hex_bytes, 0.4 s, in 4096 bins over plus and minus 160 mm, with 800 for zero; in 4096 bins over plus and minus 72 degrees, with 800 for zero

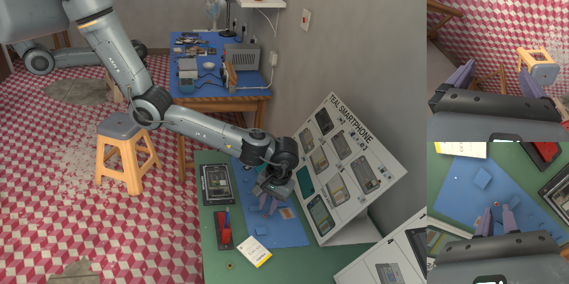R 180 677 632, -6 100 7, -83 -9 56, 23. L -298 641 1249, 0 100 0, -83 0 55, 94. Base. Camera 721, 2 58 82, 100 -3 0

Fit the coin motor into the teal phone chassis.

7FF7CE80887B7E9C64C00800800800800800800000800800800
